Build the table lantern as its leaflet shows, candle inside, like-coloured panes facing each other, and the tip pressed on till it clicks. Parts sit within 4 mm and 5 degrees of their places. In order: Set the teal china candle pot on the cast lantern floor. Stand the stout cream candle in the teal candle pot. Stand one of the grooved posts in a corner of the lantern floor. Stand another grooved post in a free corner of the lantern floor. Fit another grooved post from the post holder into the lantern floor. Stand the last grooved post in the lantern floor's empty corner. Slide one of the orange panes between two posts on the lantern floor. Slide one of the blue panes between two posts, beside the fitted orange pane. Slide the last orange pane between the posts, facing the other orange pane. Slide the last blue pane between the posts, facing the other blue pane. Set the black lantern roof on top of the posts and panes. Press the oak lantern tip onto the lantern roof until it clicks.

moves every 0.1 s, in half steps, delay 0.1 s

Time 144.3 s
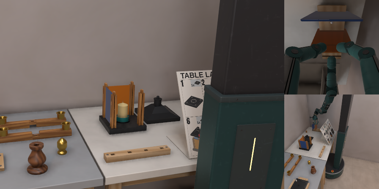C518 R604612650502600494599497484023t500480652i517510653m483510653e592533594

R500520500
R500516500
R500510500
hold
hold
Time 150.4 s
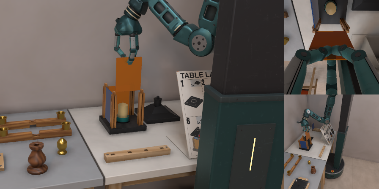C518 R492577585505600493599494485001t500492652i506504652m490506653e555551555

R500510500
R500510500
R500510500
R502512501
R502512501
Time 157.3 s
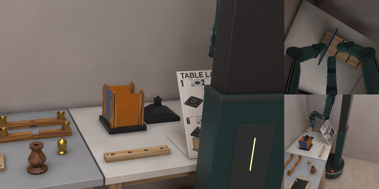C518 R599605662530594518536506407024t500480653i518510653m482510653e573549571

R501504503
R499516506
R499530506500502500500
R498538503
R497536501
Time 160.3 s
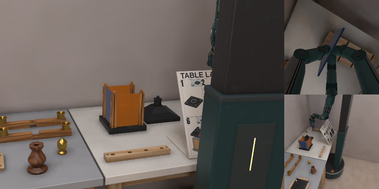C518 R598614663530594517535506407001t500489653i506504652m493504652e574548573

R495458497500496500500i492494495m509493495
R487460490500490500500i492493495m508493495
R465460477500480500500i492493495m508493494
R442456464500470500500t500511495i493493495m508493494
R425454454500464500500i493493495m508492494
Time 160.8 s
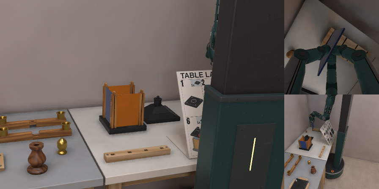C518 R591603659527594522547506412001t500489653i507504652m493504652e572550566

R418452449498460499500i493493495m508492495
R415454447498456499500i493493495m508492495
R415456447499454502500i493493494m508492494
R415458447499454502500i493493495m508492494
R417458448499452502500t500511494i493493495m508492494
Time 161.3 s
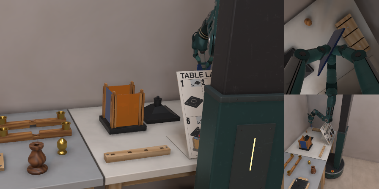C518 R569591645518594531578506437001t500489653i507504652m493504652e568552552

R415460447499452502500i493493495m507492494
R415464447499452502500i493493495m507492494
R411468445497454501500i493493495m507492494
R411468445497454501500i494493495m507492495
R411470443499454502500i494493495m507492495
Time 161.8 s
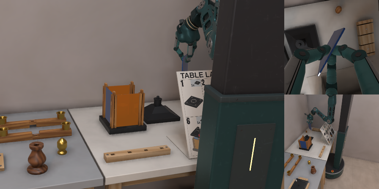C518 R546581631504594535597506475001t500489653i507504652m493504652e568553545

R411474443499456502500i494492495m507492495
R409478442499458502500i494492496m507492495
R408480443499460502500i494492496m507492495
R408484443499462502500i494492495m507492495
R408486443499464502500i494492495m507492495
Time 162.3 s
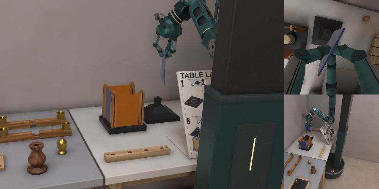C518 R523575615490594534599506512001t500489653i507504652m493504652e569553544

R409490442497468501500i494492495m507492495
R411492445497472501500i494492496m507492495
R430498457499478502500i495492496m507492495
R450504470499484502500i495492496m506492495
R474506485i494492495m506492495
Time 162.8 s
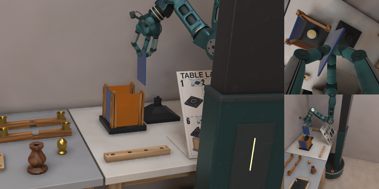C518 R503574602483594531594505534001t500489653i507504652m493504652e567553547

R491502495i495492495m506492495
Ri495492495m506492495
Ri495492496m506492496
Ri495492496m506492496
R500504500500498504500t500512494i495492496m506492496
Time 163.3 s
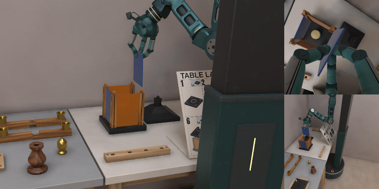C518 R502574602483594530593506535001t500489653i507504652m493504652e567553547

R501508498500498507500i495492496m506491495
R501510498i495492496m506491495
R501510498i495492496m506491495
R500510500i495492496m506491495
R500510500i495492496m506491495
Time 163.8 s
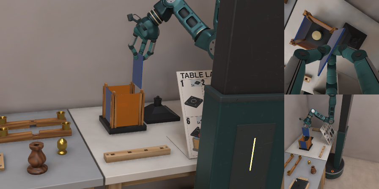C518 R502577601479593530593509536001t500489653i507504652m493504652e569553545

R500510500i495492496m506491495
R500512500i495492496m506491495
R500512500i495492496m505491495
R500510500i495492496m505491495
R500510500i495492496m505491496
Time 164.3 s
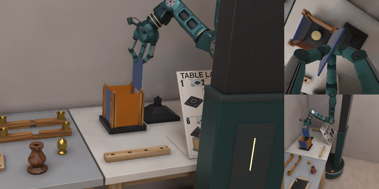C518 R502580601479593530593509536001t500489653i507504652m493504652e570553544

R500510500i495492496m505491496
Ri495492496m505491496
Ri495492496m506491495
Ri495492496m506491495
Ri495492496m506491495
R500504500i495492496m505491495
R500520500i495492496m505491495
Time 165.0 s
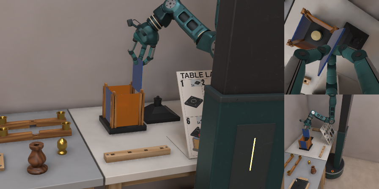C518 R502581602479593530593509536001t500489653i507504652m493504652e570553543

R500538500i495492496m505491495
R501552498i495492496m505491496
R501558498i495492496m505491496
R500560500i495492496m505491496
R500558500i495492496m506491495
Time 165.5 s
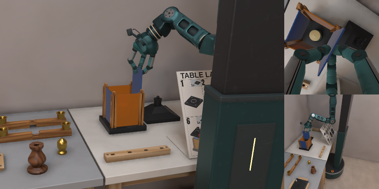C518 R502593601479593530593509536001t500489653i507504652m492504652e572552541

R500558500i495492496m506491495
R500558500i495492496m505491495
R501552498i495492496m505491495
R501544498i495492496m505491495
R500532500i495492496m505492496
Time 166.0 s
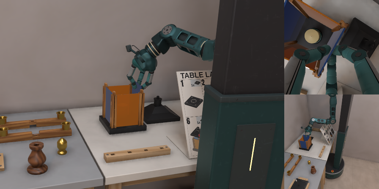C518 R502608601480593530593509536001t500489653i507504652m493504652e573552540

R500520500i495492496m505492496
R502510501i495492496m505492496
Ri495492496m505491496
R500500500i495492496m505491496
Ri495492496m505491496
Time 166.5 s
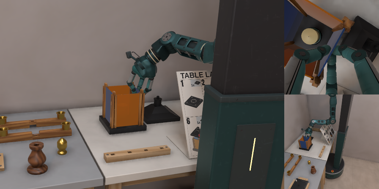C518 R502612601479593530593509536002t500489653i507504652m492504652e573552540

Rt500509495i496494497m504494497
Rt500503499i499498499m501498499
Rt500499500i501500500m499500500
Rt500499500i501501500m499501500
Rt500499500i502501500m498501500
Rt500498500i502501500m498501500
Rt500497499i504502500m496502500
Rt500497499
Rt500499500i503502500
hold
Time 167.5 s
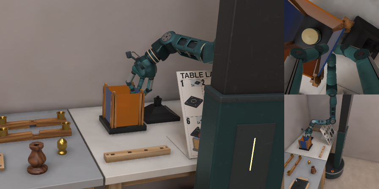C518 R502612601479593530593509536012t500484652i511506652m488507652e573552540

Rt500501500
hold
hold
R500478500m499500500
R500456500i501500500
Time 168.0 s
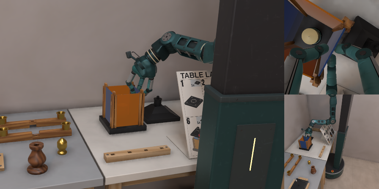C518 R502612601479593530593509536013t500485653i512507652m487507652e573552540

R504448505502498501500
R512454512503494502500t500497500i503502500m498501500
R532468535509488501500t500492500i507504500m493504500
R553488559513484498500t500487500i512507501m488507500
R562518572508480491500t500486500i513507501m487508500
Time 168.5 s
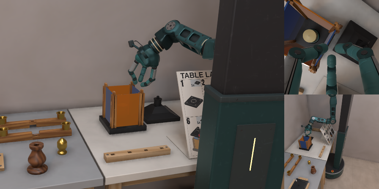C518 R507601607476591533590508542023t500480653i517510652m483510652e571552540

R563544574501480479500
R557560573493482468500i505503500
R550566564491486464500
R535558546491492472500
R521544527494498483500
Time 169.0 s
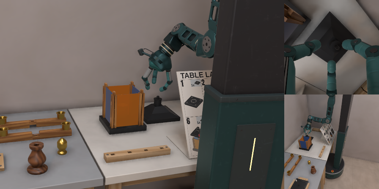C518 R522614625492596528582491556048t500468653i528516653m472516652e563552558

R510522511496500491500
R503506502
hold
hold
R499516502
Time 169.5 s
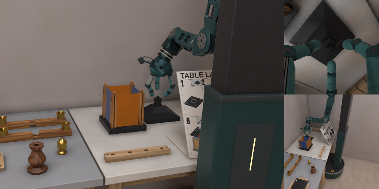C518 R524618627497597525581487557048t500468653i528516653m472516652e562551561

R500534500
R500540500
R501538498
R500532500
R500524500
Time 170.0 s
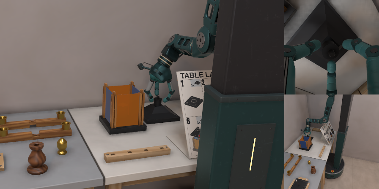C518 R524627627497597525581487557048t500468653i528516653m472516652e562551563

R500512500
R500504500
hold
Rt500503500i497498500m502499500
R500500500501500498500t500505500i495497500m504498500
Rt500505500
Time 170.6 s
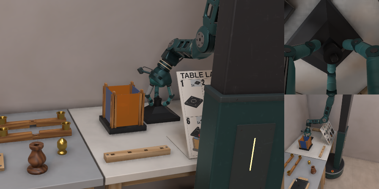C518 R524629627497597525581487557046t500469653i527516653m472516652e561551563

Rt500505500i495497500m505497500
Rt500505500i495497500
Rt500505500i495497500m505497500
Rt500505500i498499500m506497500
Rt500500499i499500499
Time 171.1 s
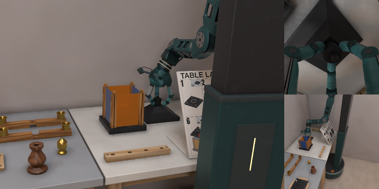C518 R524629627498597526581486557035t500476653i521512654m475515654e561551563

Rt500500499m507496499
Rm508496498
Rm506496499
Ri498499499m502499499
Rt500510496i487493494m512493494
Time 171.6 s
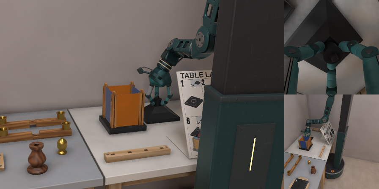C518 R524629627498597526581487557031t500476652i521512653m481511653e561551563

Rt500519491i477486487m523487486
Rt500524487i470483480m530483479
Rt500518492i477487487m523487486
Rt500516493i480488489m521488488
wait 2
R500476500
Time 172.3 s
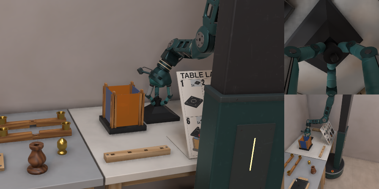C518 R524629627498597526581487557026t500478651i519511652m482510652e561551563

R500450500
R503422502502500501500
R508402502t500517492i479487488m522487487
R511390502502500501500t500520490i476486485m525485484
R507388500503500502500t500522489i473484483m527484482
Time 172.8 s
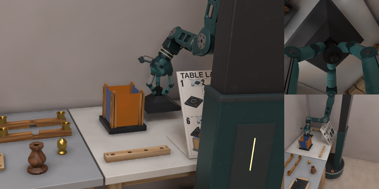C518 R525611627497596527581487557026t500478652i519511652m482510652e563551560

R498390492t500523488i472484481m529483480
R484392484502500501500i472484482
R463406469
R440422455499500502500
R424444444497500501500
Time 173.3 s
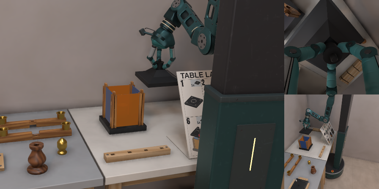C518 R520585623496596528581487557026t500478651i519511651m482510652e561551560

R417464437496500500500
R414484433496500500500
R414498433496500500500
R416512434494500499500
R424524439
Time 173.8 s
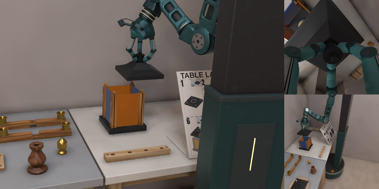C518 R498579606497597525581488557026t500478651i519511651m482510652e555551559

R444528453496500500500
R467528469
R485518486
hold
hold
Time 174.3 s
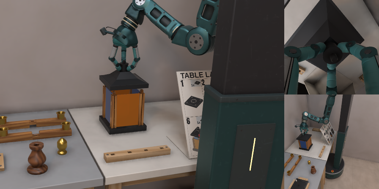C518 R488586596498597523581488557026t500478651i519511651m482510652e553551557

hold
Rm528483481
R501502498
R503506499
R502508501
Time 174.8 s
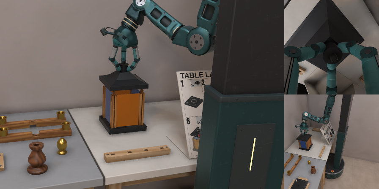C518 R488586596498597523581489557026t500478651i519511651m482510652e554551556

R502508501i473484482m528482481
R500510500i473484482m528482481
R501510498i473484482m528482481
R501508498i473484482m528482481
R501508498i473484482m528482481
